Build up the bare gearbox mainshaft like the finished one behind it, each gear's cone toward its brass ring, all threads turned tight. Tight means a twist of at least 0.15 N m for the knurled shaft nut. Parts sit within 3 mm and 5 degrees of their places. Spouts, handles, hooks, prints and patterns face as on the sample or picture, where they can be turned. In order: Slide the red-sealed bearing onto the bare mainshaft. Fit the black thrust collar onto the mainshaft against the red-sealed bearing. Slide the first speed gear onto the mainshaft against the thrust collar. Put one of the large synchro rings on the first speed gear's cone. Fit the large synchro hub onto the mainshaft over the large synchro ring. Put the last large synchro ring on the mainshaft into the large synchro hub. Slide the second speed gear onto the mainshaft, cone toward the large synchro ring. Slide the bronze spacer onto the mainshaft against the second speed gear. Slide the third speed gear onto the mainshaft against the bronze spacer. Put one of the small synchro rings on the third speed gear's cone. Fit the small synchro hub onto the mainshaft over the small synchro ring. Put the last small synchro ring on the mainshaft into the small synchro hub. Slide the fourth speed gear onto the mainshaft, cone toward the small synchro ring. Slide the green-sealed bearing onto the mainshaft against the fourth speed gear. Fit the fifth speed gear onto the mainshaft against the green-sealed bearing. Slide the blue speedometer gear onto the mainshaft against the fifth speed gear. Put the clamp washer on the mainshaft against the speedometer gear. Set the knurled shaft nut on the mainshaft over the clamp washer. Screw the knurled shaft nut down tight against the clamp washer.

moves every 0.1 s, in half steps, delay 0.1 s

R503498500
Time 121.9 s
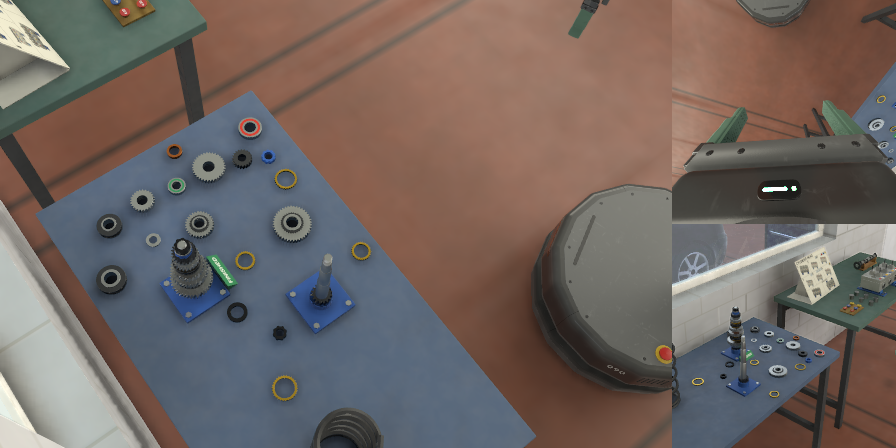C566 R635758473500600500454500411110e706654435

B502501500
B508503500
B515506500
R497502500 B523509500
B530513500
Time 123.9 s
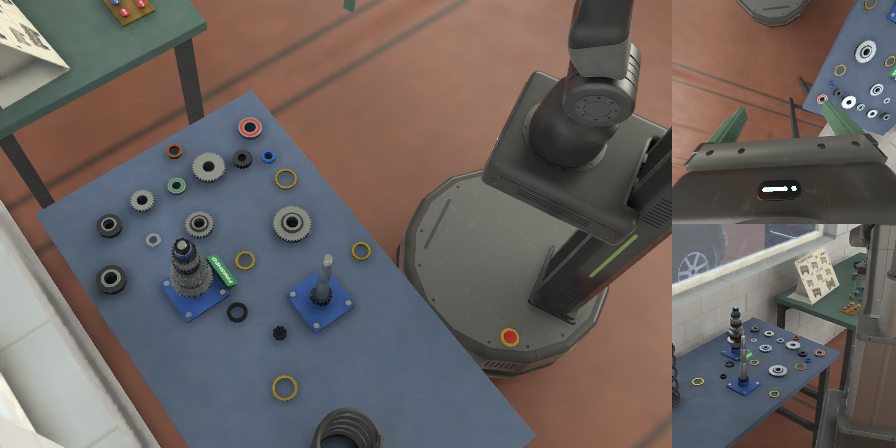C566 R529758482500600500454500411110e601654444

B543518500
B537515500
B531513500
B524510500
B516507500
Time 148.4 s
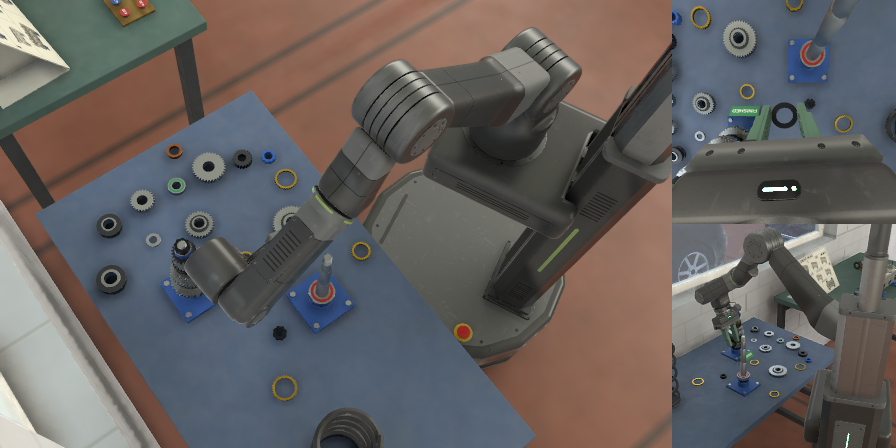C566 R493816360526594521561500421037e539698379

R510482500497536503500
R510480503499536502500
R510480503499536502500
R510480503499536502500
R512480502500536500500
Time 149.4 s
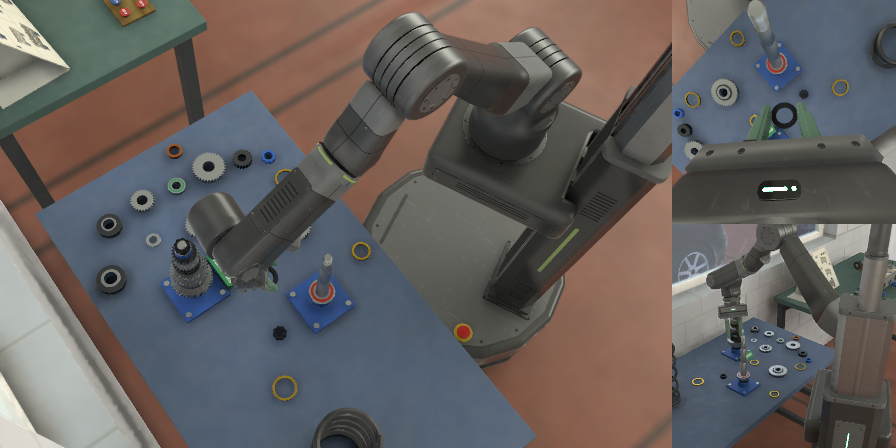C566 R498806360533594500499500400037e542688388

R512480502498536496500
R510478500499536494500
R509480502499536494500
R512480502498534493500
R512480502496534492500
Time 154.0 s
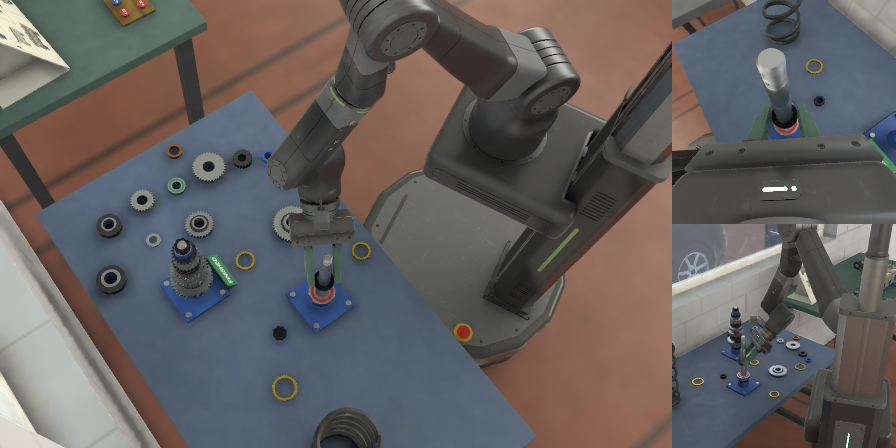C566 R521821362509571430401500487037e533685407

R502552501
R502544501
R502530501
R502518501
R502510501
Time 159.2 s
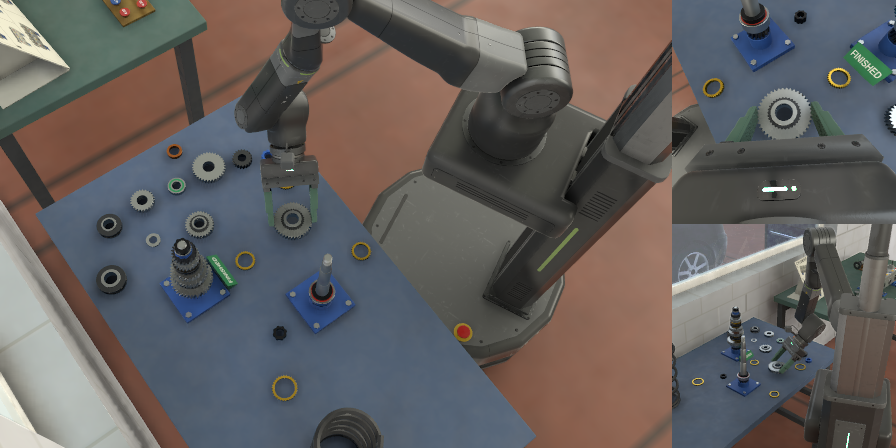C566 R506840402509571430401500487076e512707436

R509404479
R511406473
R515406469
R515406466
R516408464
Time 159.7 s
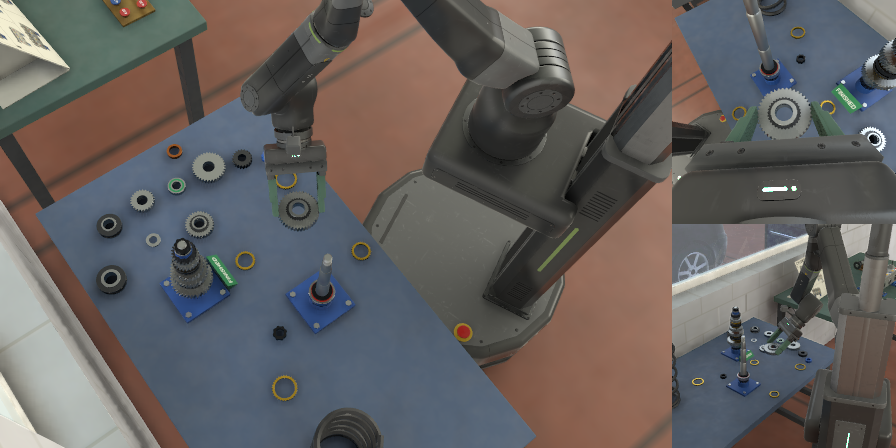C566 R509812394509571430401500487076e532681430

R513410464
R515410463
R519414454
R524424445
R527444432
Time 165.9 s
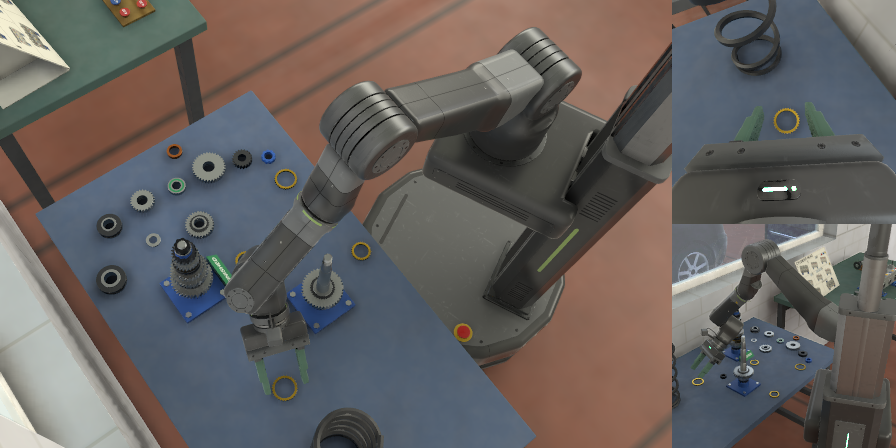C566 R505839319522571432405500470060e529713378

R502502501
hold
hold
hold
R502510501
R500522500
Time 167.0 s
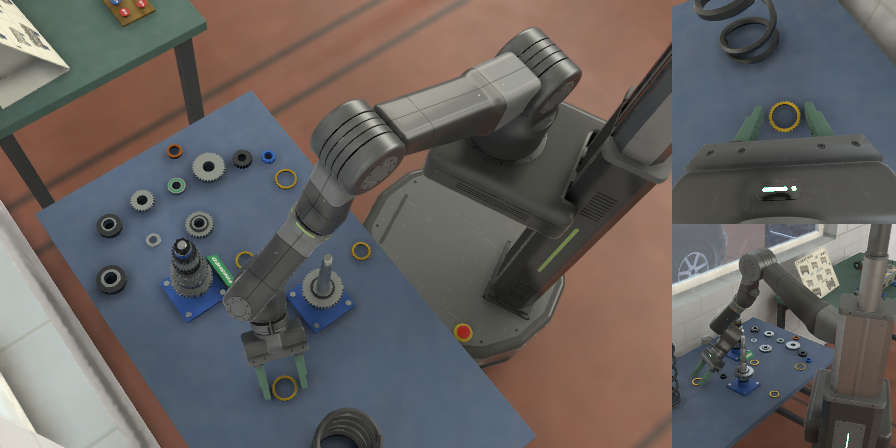C566 R505848319521571432405500470060e527720377

hold
hold
R502498501502500501472
hold
hold
hold
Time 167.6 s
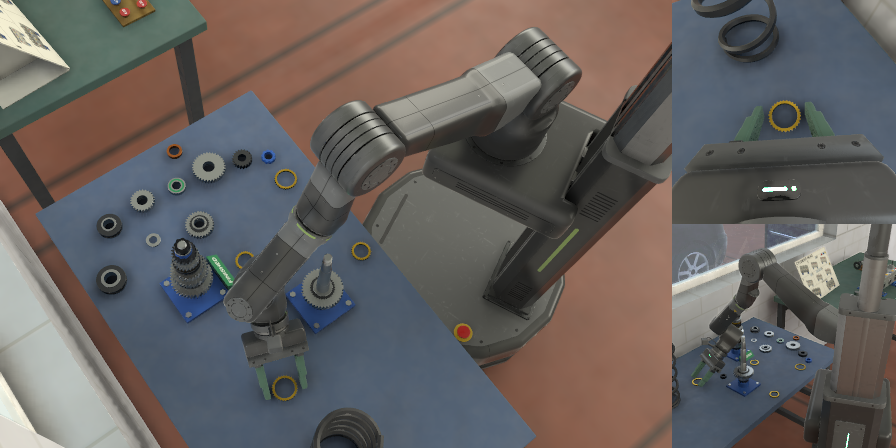C566 R505848319521571433405500470053e527720376

hold
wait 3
R502486501
R502470501
R502444501
R502422501
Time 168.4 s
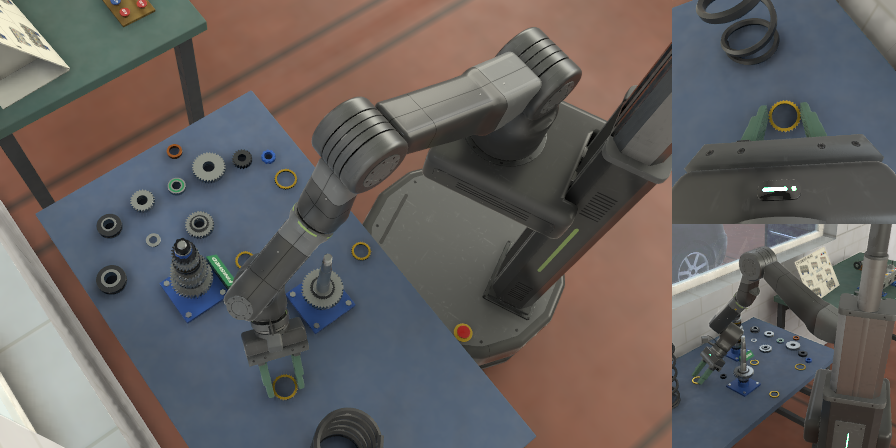C566 R505845319521571433405500470047e528718377

R502408504
R504402508498502499500
R509400518
R510402526500504500500
R514406534500506500500
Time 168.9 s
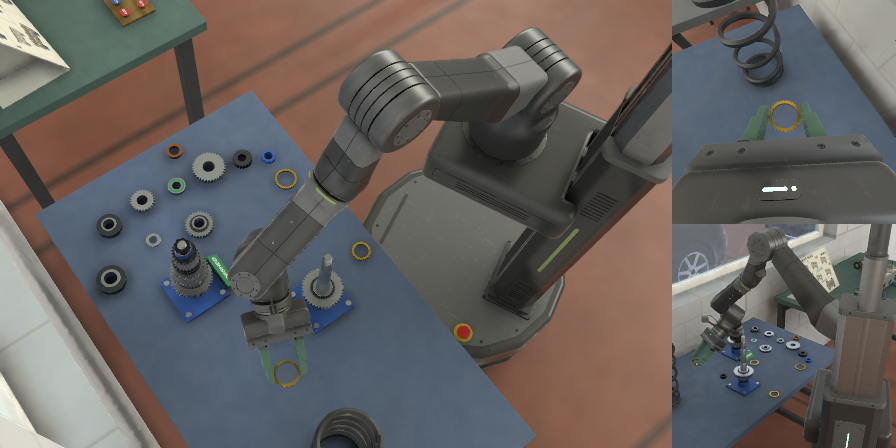C566 R506818322520571432404500472047e538693386

R519410544500508500500
R521416553500510500500
R523422560500510500500
R526430567500510500500
R526438573500510500500
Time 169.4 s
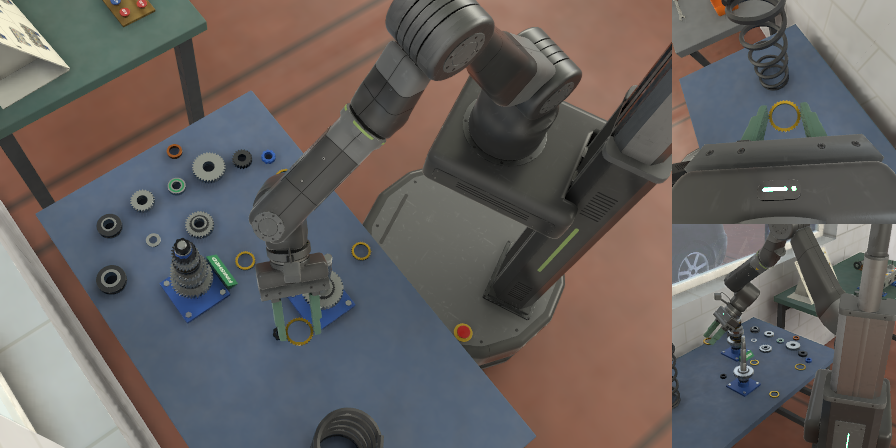C566 R511795335513571431402500481047e552673401

R530454581500510500500
R532470585500506500500
R530486578
R525498564
R518504545501500498500
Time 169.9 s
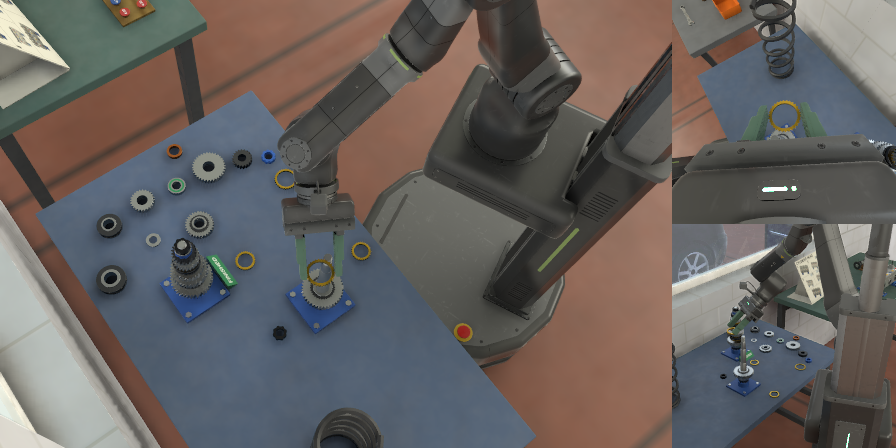C566 R518786355509571430401499487047e560664413

R510502529
R507500513500500500500
hold
R502500501
hold
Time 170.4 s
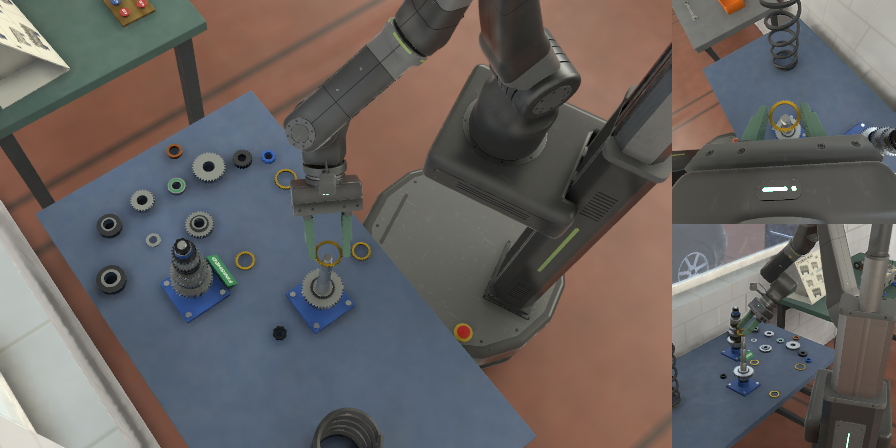C566 R521786362509571430401500487047e561663416

hold
hold
R502510501
R502526501
R502548501
R502564501
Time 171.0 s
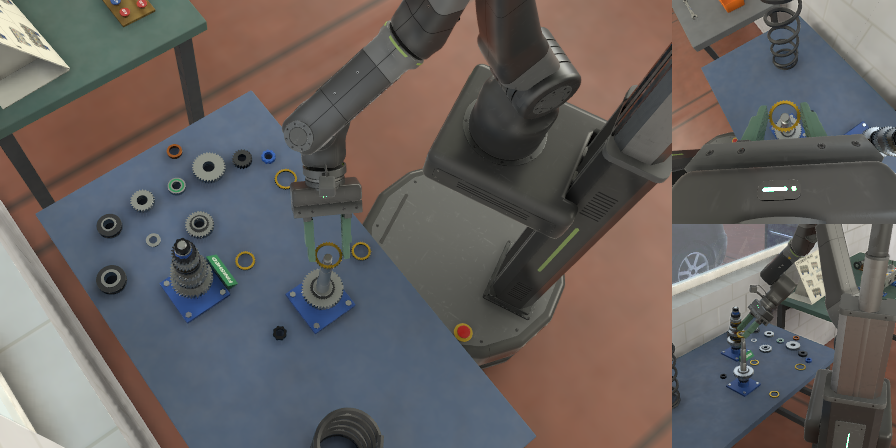C566 R521790362509571430401500487047e558664415

R500574503
R500576503
R502578501
R502578501
R500576503
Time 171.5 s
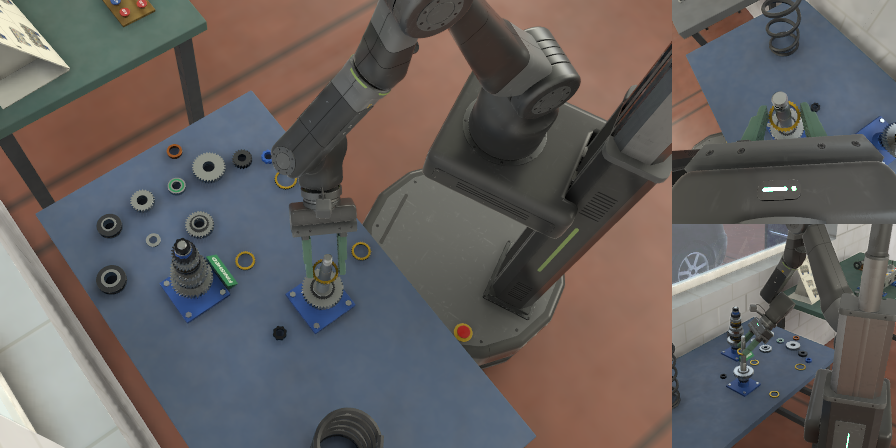C566 R521810362510571430401500487047e541678409

R502568501
R503552503
R502532501
R502516501
R502510501
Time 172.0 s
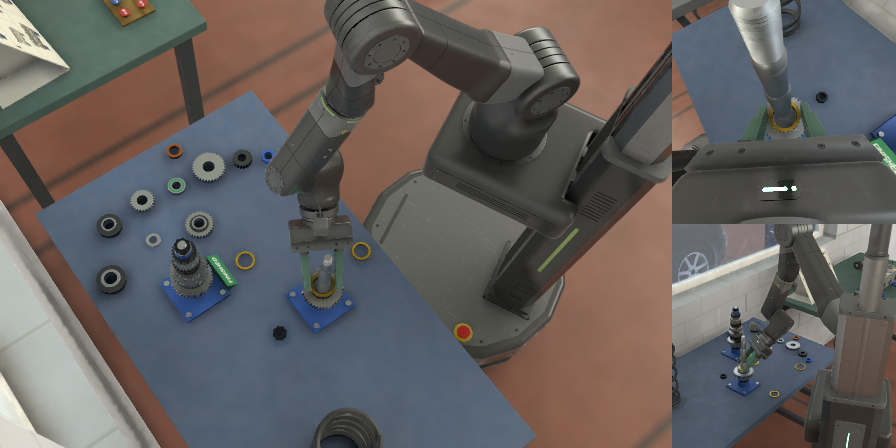C566 R521827362509571430401500487047e529691405

R502506501
R502504501
R502502501
hold
hold
R503500500
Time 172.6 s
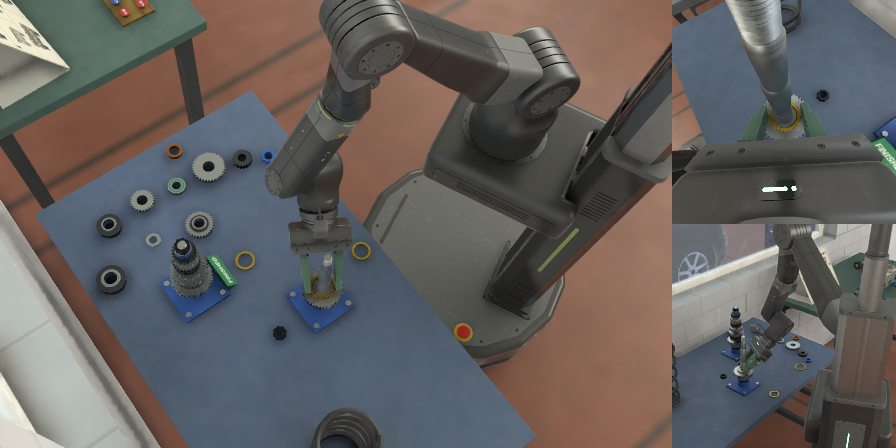C566 R521829362509571430401500487047e527693405

R503498500500500500512
hold
hold
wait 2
R500492510
R497484526
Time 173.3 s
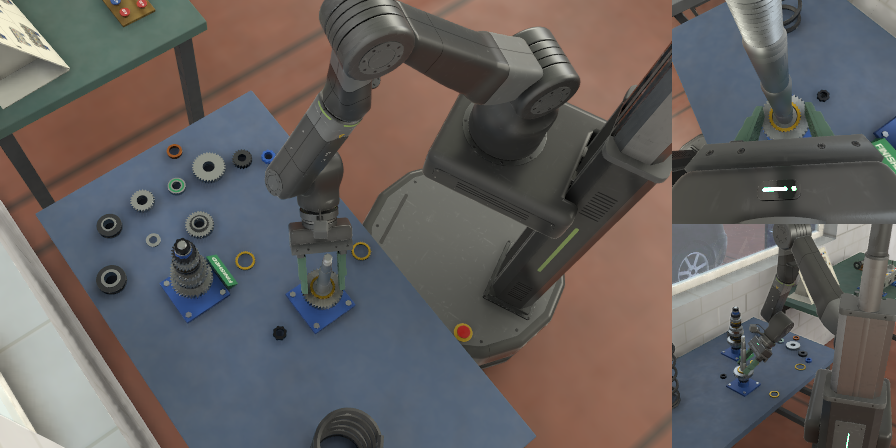C566 R521828362509571430401500487059e527693405

R492474548500502500500
R481466562500502500508
R455472562500506500500
R432482553500512500500
R413490540500514500500
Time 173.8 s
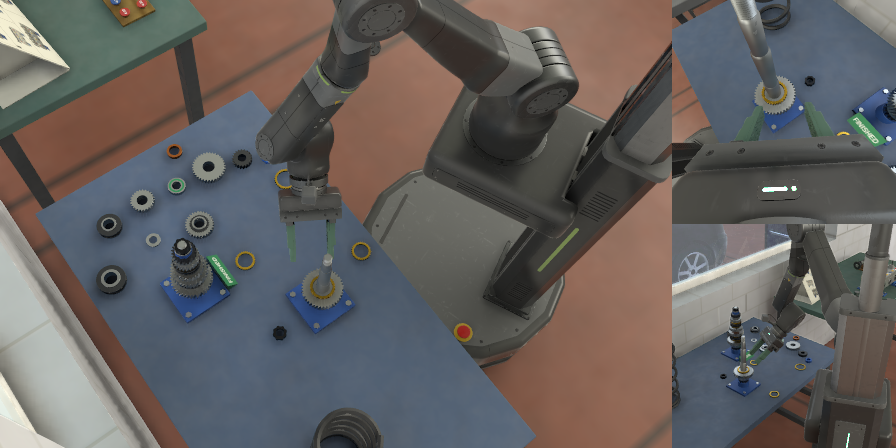C566 R511821377506571429400500492059e528688418

R404496533500516500500
R401498530502518501500
R402498529500518503500
R402498529499518502500
R402498529500518500500
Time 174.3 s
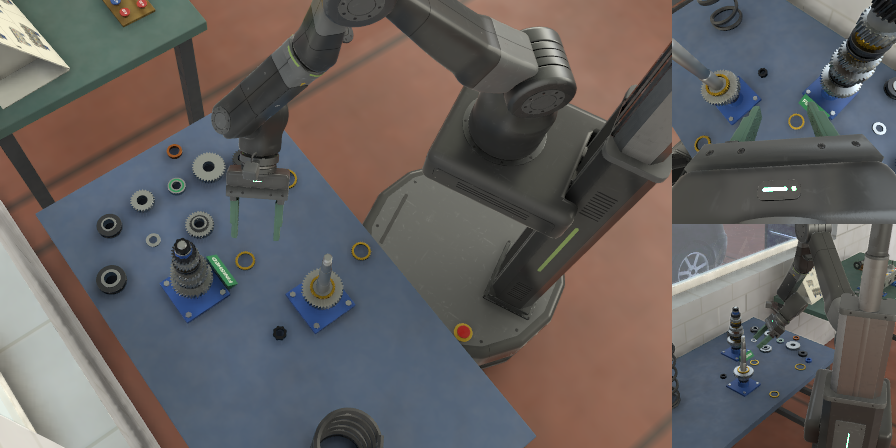C566 R483821386494571429400500508067e523692426

R402498526502518501500
R400498519500518503500
R399498511499518502500
R399498501500518500500
R401498489502518501500
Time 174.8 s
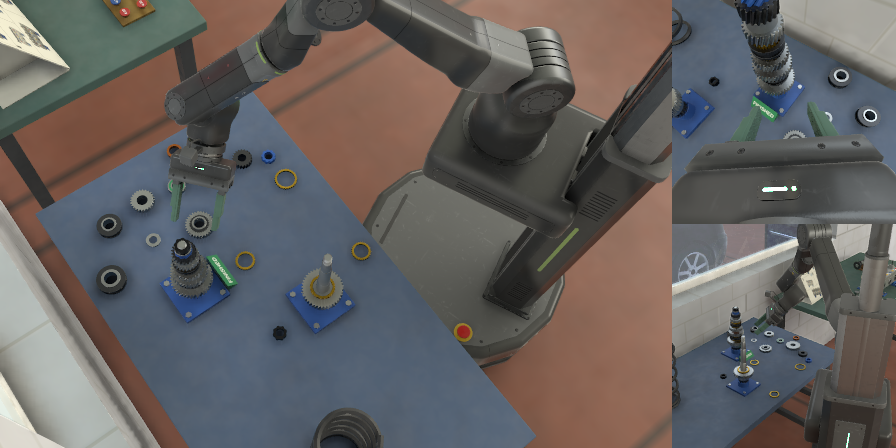C566 R454821390483571431403501525067e517700428

R402498478500518503500
R405496465499518502500
R411498454500518500500
R417502443502516501500
R427508438500514503500
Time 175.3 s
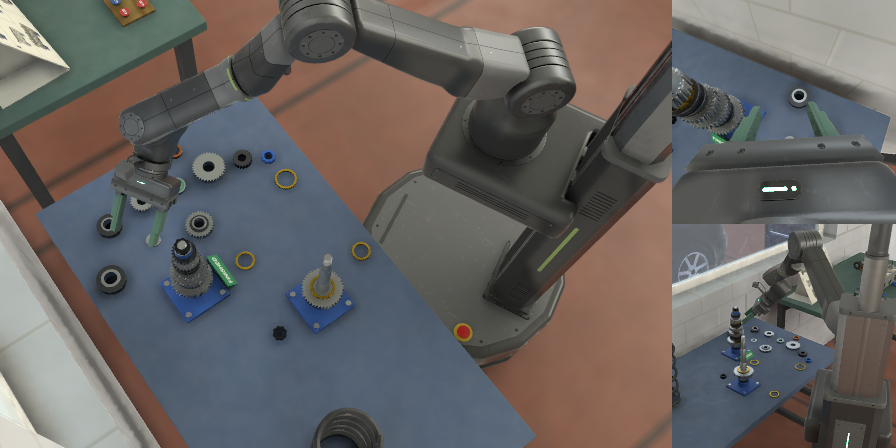C566 R428821380472571436408500540067e511712420

R443530446499512502500
R460554460499510502500
R479566475
R493564489
R501548498
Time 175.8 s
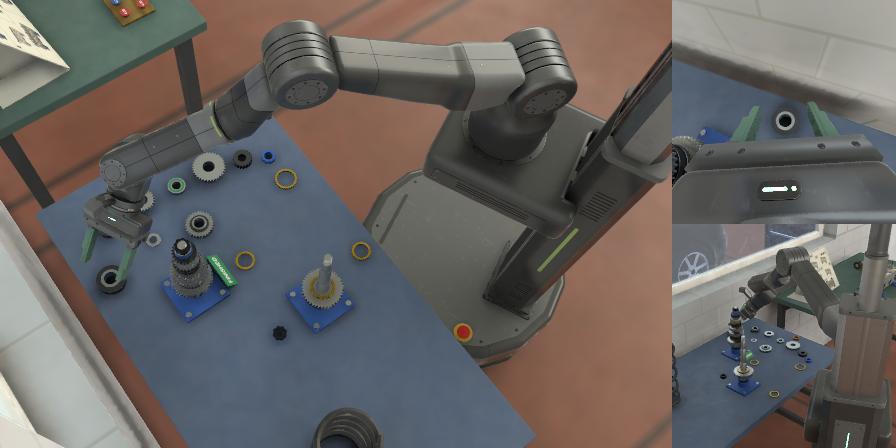C566 R418835370467571437411500546067e506729414

R503528500
R504512501
hold
hold
hold
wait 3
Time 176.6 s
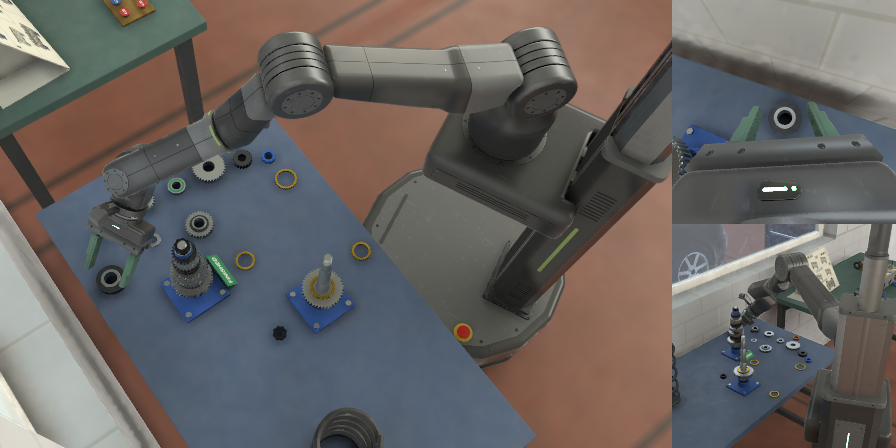C566 R418840370467571437411500546067e505732413

R501496498
hold
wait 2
R502508501
R503522500
R503532500
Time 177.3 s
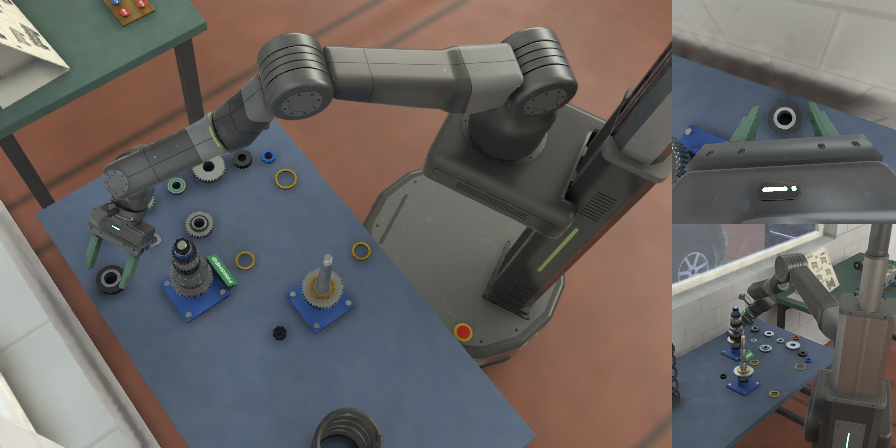C566 R418842370467571437411500546067e505734413

R501532498
R501524498
R503514500
hold
hold
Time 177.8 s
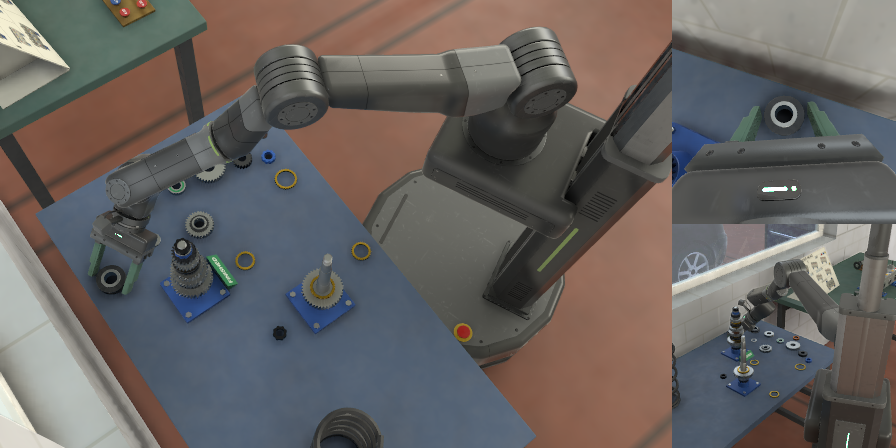C566 R418848370467570437411500546067e504739413

R502498501500500500473
hold
hold
R503496500
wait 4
R503484500
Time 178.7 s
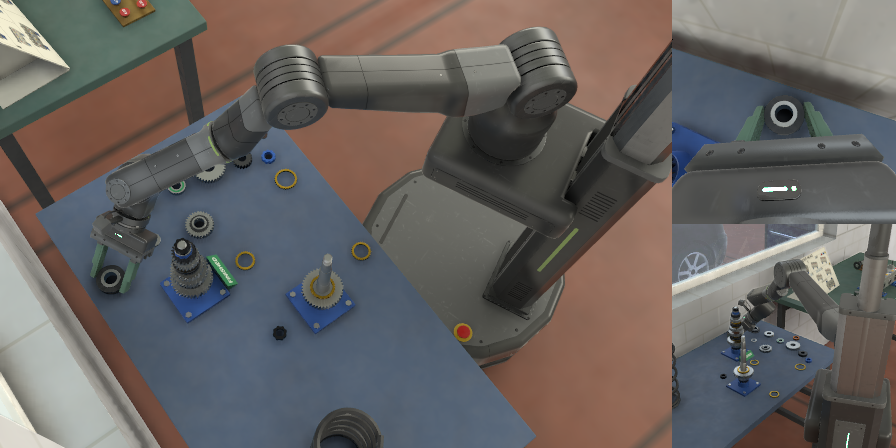C566 R418848370467571437411500546056e504739413

R503468500
R502438501
R502416501
R504400501
R507396501
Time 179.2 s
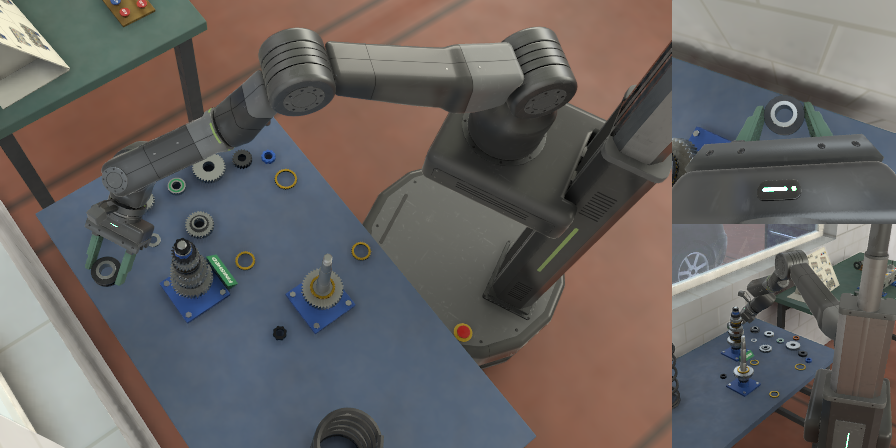C566 R418834370467571437411500546056e506730413

R513394500500498500500
R518396499500494500500
R527398499500492500500
R535400498500492500500
R547404496500490500500
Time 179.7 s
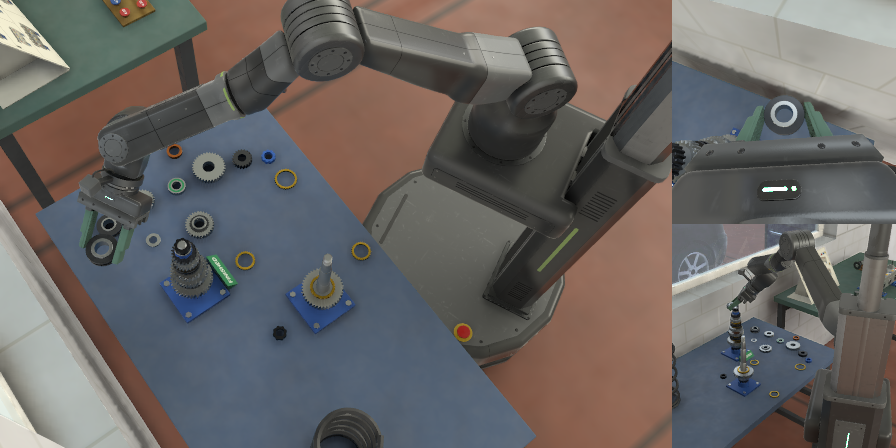C566 R423806369470571436410500543056e514708414

R558412495500486500500
R573424495500482500500
R583434495500480500500
R593450493500478500500
R602464492498476499500
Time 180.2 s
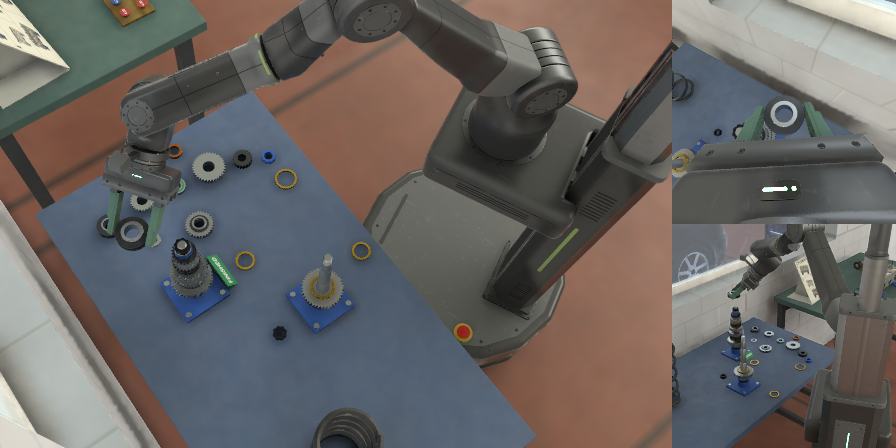C566 R442785368480571433404500528056e528688416

R606478493498474499500
R609488493500474500500
R609498493500474500500
R609506493500474500500
R609510493498476499500
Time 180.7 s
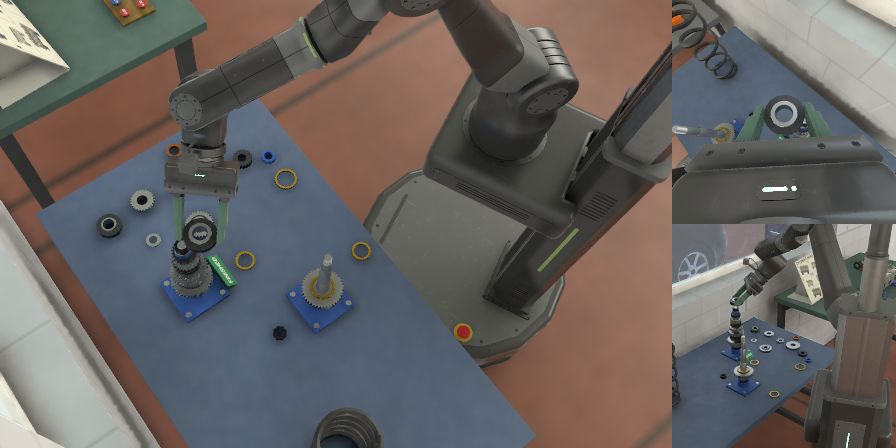C566 R471782366496571430400500505056e540676417

R609508493498480499500
R607508494500484500500
R607508494500486500500
R605508495500490500500
R602506495
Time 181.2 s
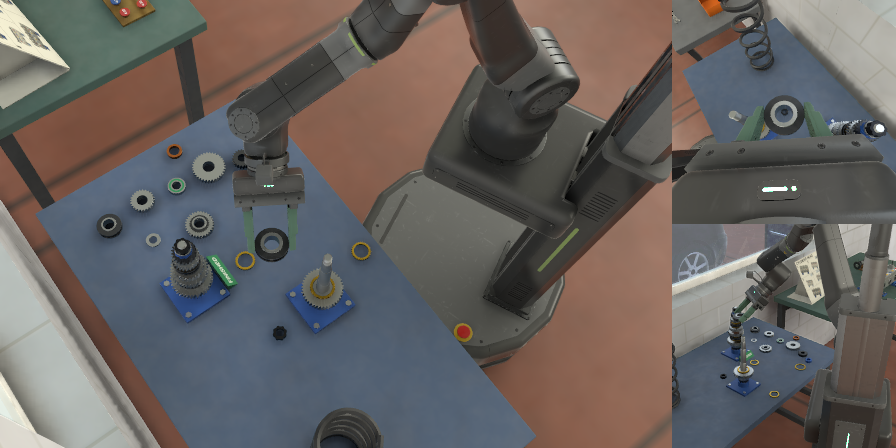C566 R500785364508571430401500489056e551668417

R591504496500498500500
R575502496
R552500499
R531500500
R516498500
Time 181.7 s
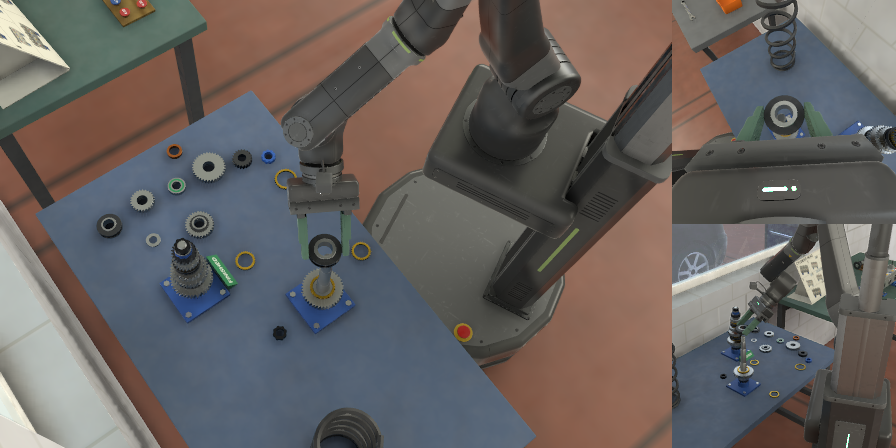C566 R520786362508571430401500488056e561663416

R504498501
hold
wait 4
R500498503
hold
hold
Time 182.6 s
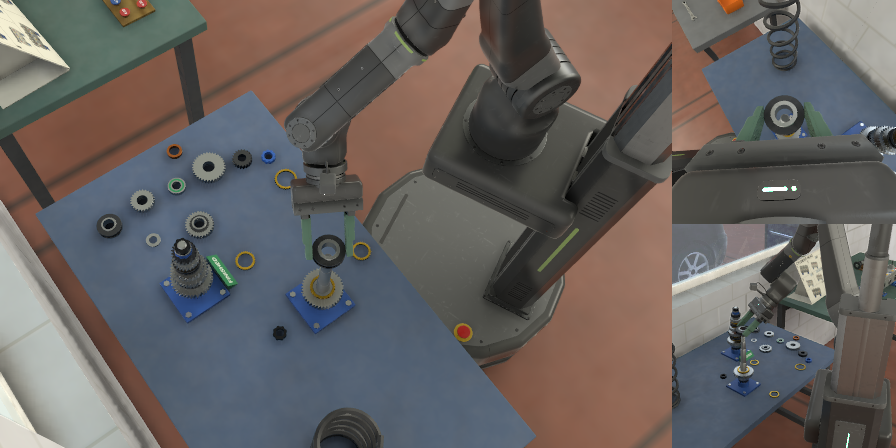C566 R521786362509571430401500488056e561663416

R502498501
hold
R502500501
R502508501
R502522501
R502544501
R502562501
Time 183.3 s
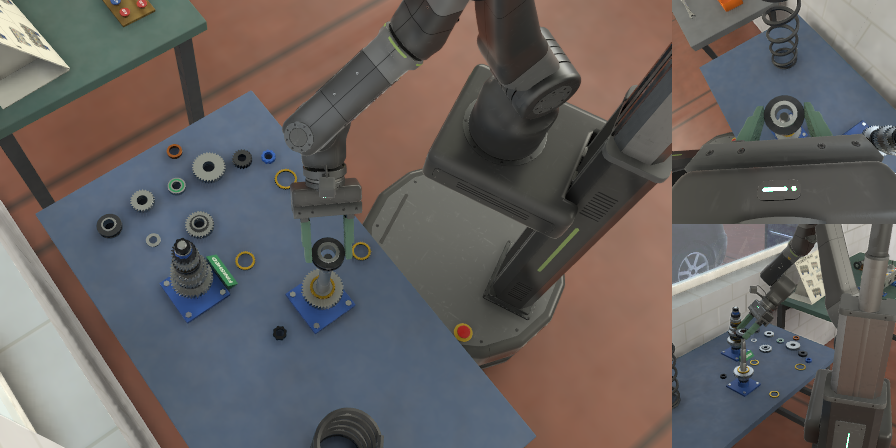C566 R521790362508571430401500488056e559664415

R502570501
R502574501
R503574503
R502568504
R500554503
